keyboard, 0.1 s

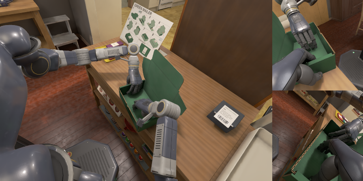R 67 608 330, -1 100 2, -58 -2 82, 86, tips 15 -4 124, 21 98 125, 4 97 126, -13 99 122, -28 99 105. L -3 600 483, -29 94 -17, -46 2 89, 5, tips 14 -38 124, 21 -57 125, 4 -57 122, -12 -60 120, -28 -59 108. Base. Camera 1485, 6 77 63, 100 -7 0

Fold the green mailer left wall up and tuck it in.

R> z3 middle 0 2 0 L> x5
